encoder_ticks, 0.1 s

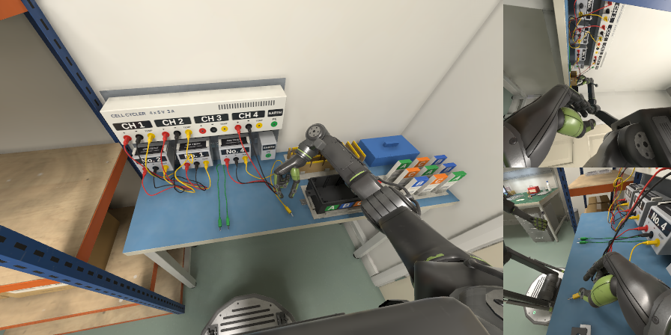R joints 48 27 -38 58 92 -105 -42, 435 -181 65, -66 8 -75, 21 97 -8, 6, tips 14 32 124, 16 63 126, 7 44 75, -10 40 66, -22 39 60. L joints -45 13 12 76 145 -105 -17, 71 212 48, -6 -75 66, -96 22 15, 10, tips 15 -34 125, 21 -59 126, 4 -59 126, -13 -60 122, -28 -62 109. Torso joints 445. Base. Head -9 49. Camera 98 -12 611, 65 -10 -75, -15 -99 0
2589,2356,1618,2706,3099,855,1568,6,14,32,124,16,63,126,7,44,75,-10,40,66,-22,39,60,1540,2191,2188,2910,3694,858,1850,10,15,-34,125,21,-59,126,4,-59,126,-13,-60,122,-28,-62,109,445,0,0,2048,1951,2601

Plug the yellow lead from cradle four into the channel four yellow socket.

2636,2323,1521,2616,3100,829,1430,6,14,32,124,16,63,126,7,44,74,-10,40,66,-22,39,60,1538,2191,2188,2914,3694,860,1851,10,15,-34,125,21,-59,126,4,-59,126,-13,-60,122,-28,-61,109,444,0,0,2048,1951,2601
